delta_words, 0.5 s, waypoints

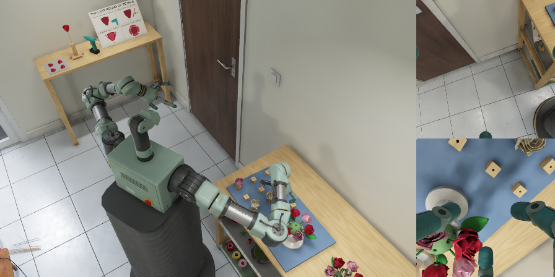R 308 1499 948, 17 98 3, 78 -16 60, 61, tips 0 -38 147, 33 19 147, -33 19 147. L -260 1216 1379, 63 69 36, 60 -13 -79, 142, tips 0 82 147, 71 -41 147, -71 -41 147. Base. Camera 1708, -3 74 67, 100 4 0

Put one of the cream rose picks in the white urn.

R left 34 down 87 away 107 tipnear 5 ccw 1 tipleft 3 close 1t500500500i500500500m500500500 L right 0 tipaway 0 B500500500
